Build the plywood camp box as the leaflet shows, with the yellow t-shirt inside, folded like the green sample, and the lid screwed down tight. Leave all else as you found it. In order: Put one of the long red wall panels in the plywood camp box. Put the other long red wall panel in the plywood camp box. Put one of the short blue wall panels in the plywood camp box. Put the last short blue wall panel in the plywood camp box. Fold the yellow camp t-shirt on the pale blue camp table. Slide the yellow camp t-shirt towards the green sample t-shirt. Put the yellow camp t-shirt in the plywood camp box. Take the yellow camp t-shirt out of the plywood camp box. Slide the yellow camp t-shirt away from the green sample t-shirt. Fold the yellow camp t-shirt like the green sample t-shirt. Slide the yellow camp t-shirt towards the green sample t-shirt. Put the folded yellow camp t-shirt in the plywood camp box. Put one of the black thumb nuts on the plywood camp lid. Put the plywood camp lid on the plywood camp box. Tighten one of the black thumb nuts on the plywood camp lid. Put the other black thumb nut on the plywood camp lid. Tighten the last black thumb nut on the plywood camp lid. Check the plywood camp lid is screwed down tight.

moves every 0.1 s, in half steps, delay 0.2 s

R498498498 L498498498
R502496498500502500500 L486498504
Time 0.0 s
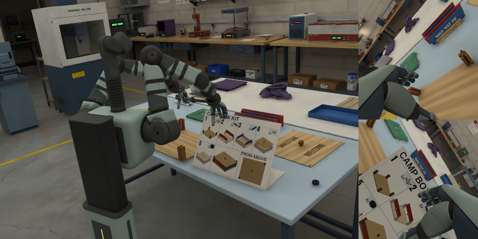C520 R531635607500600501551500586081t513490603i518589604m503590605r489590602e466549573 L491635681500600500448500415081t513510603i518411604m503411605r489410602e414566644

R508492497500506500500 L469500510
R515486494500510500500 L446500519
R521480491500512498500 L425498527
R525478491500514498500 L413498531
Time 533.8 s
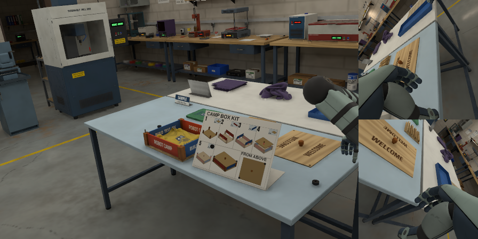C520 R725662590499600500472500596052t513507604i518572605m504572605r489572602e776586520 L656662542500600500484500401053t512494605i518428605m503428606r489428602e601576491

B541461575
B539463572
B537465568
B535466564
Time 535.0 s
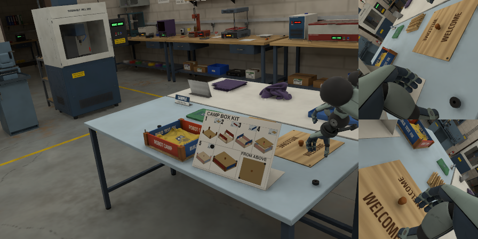C520 R663662635500600500425500566052t513507604i518572605m504572605r489572602e744586604 L631662558500600500540500408053t512494605i518428605m503428606r489428602e612576485

B506494512
hold
hold
hold
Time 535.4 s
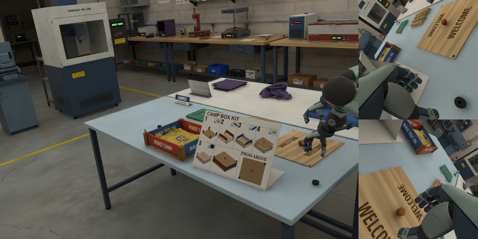C520 R656662638500600500421500561052t513507604i518572605m504572605r489572602e738586612 L628662558500600500545500411053t512494605i518428605m503428606r489428602e614576485

hold
hold
hold
Lt500501500i500498500m500499500
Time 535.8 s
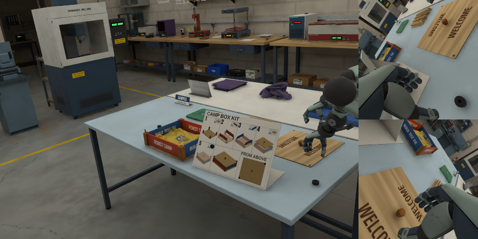C520 R655662637500600500421500561052t513507604i518572605m504572605r489572602e738586612 L628662558500600500545501411053t512494605i518428605m503428606r489428602e614576485

Lt500506500i501493501m501495500r500508499
Lt500512500i501490501m501489501r501528486
L502498498t500514499i502486499m502485500r502537466
Lt500511498m502487499r502528460
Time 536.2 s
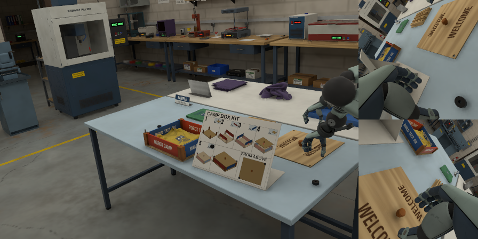C520 R655662637500600500421500561052t513507604i518572605m504572605r489572602e738586612 L628662558500600500546500411056t512495605i518426606m503427606r489430602e614576485

Li501494498r501511471
Lr501502487
R502498498 Lm500499500r500501494
Lr500499496
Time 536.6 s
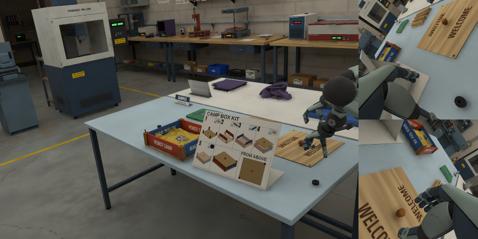C520 R655662637500600500421500561052t513507604i518572605m504572605r489572602e738586612 L628662558500600500546500411081t512509603i520412605m505411605r491467563e614576485

Lr500499497
hold
hold
hold
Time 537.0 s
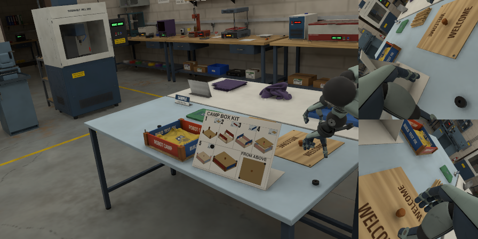C520 R655662637500600500421500561052t513507604i518572605m504572605r489572602e738586612 L628662558500600500546500411081t512510603i519414605m506410605r492466556e614576485

hold
Rt500497501i500503501m500502501r500499500
Rt500492501i501509501m500506501r500486496
Rt500487499i501511500m501512500r502466479
Rt500486498i502510499m502515499r502465463
Ri501508498r504478461
Ri501506499m501507500r502494474
Rr500499489
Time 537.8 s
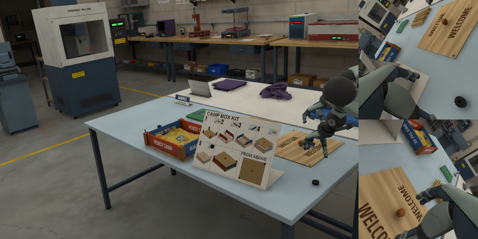C520 R655662637500600500421500561075t513495604i519583606m505583606r490540582e738586612 L628662558500600500546500411081t512510603i519414605m506410605r492466556e614576485

Rm500501500r500500496
hold
hold
hold
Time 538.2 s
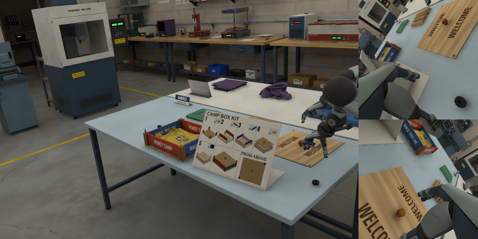C520 R655662637500600500421500561081t512490603i520589604m505590605r492534556e738586612 L628662558500600500546500411081t512510603i520414605m506410605r492466556e614576485

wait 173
R498504504t500506501i500496501m500498500 L502506500t500493502i500502501m500502500
R493510513t500510501i500492501m500494500 L502516500t500489502i500506501m500506500
R488516520500502500500t500512501i500490501m500491500 L502528500t500487501i500509500m500509500
R487522524t500512500i500489500m500490500 L502534502500502500500t500488500i500510500m500510500
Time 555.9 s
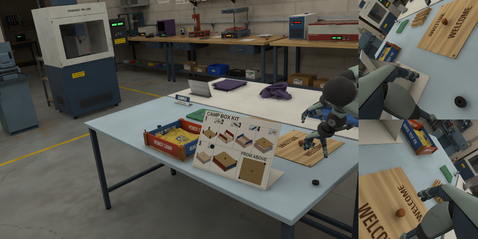C520 R655662638500600500421500561081t512491604i520588605m505589605r492534556e738586612 L628662558500600500546500411081t512509603i520413605m506411605r492466556e613576485

R485524526t500505500i500490500m500489500 L504536502t500491499i500509499m500511500
R485524528t500505500i500496500m500489500 L504538500t500497500i500504500m500511500
R487524528502502500500t500504500i500496500m500495500 L504538500t500498500i500504500m500505500
R487524528t500503500i501500500m500501500 L504536502t500498500i500501500m500499500
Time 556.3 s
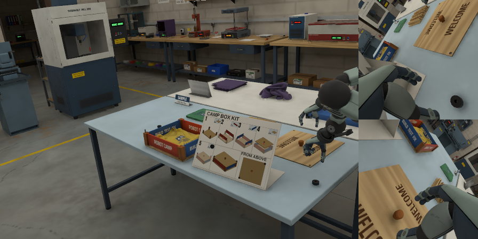C520 R652667643500600500421500562059t513505604i520575605m505578605r492534556e734590612 L628669559500600500545500411058t512494605i519425605m505422605r492466556e612580489

R487526526500502500500t500507500i500497500m500499500r500500499 L504536502500502500500t500493500i500503500m500500499r500500499
R488530522t500501500i500499500 L502538500t500499500i500501500m500502500r500500499
R490534517t500504500i500498500m500497500 L502538502t500497500i500502500
R493536513t500498500 L504536502t500502500r500500501
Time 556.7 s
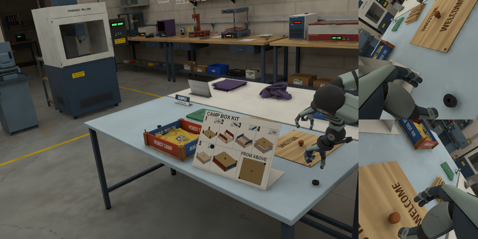C520 R649672650500600500422500563052t513509604i520572605m505573605r492534556e728595613 L628678559500600500544500410051t512491604i519428605m505426605r492466555e610584494

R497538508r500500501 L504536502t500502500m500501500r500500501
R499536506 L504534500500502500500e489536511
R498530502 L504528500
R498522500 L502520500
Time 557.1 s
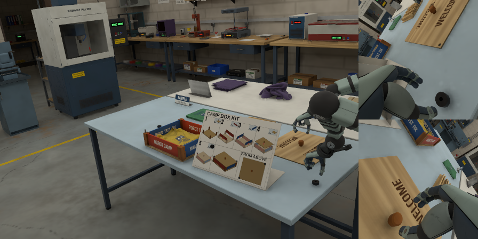C520 R647681653500600500422500563048t513510604i520570605m505571605r492534555e725601613 L629686560500600500544500410048t512490605i519430605m505429605r492466556e608590498

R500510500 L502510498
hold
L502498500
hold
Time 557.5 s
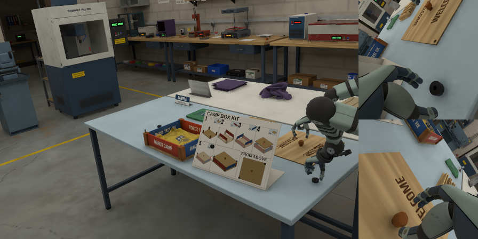C520 R646686654500600500422500563049t513509604i520570605m505571605r492534556e723604613 L629691560500600500543500410049t512491604i519430605m505429605r492466556e607595499

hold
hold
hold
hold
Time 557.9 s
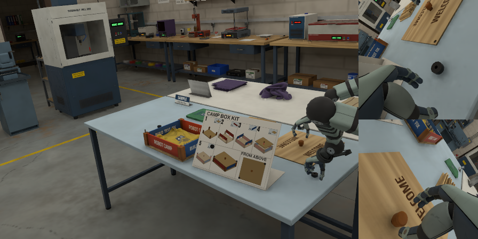C520 R646686654500600500422500563049t513509604i520570605m505571605r492534556e723604613 L629691560500600500543500410049t512491604i519430605m505429605r492466556e607595499

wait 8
R502502498 L502500504
R502506498 L505500511
R502510498 L508500519
R502512498 L511500523
R502512498500502502500 L511500525
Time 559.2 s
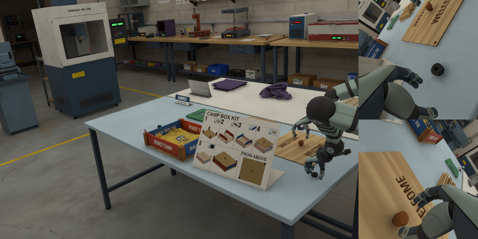C520 R646687654500600500422500563049t513509604i520570605m505571605r492534556e723605613 L630691562500600500543500410049t512491604i519430605m505429605r492466556e608595500

R502512498 L511500525
R504514498500500500500 L511498527
R504514498 L511500527
R502512498 L511500525
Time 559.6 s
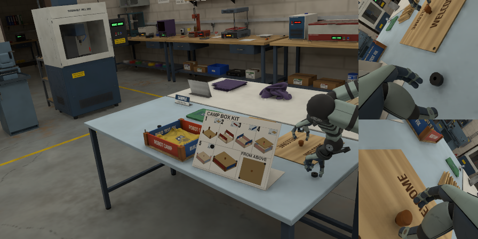C520 R647690654499600500423499564049t513509604i520570605m505571605r492534556e723606614 L632691568500600500543500410049t512491604i519430605m505429605r492466556e610595506

R500512498 L511502525
R502514496 L511508521
R502514496 L508514517
R502510498 L505514511
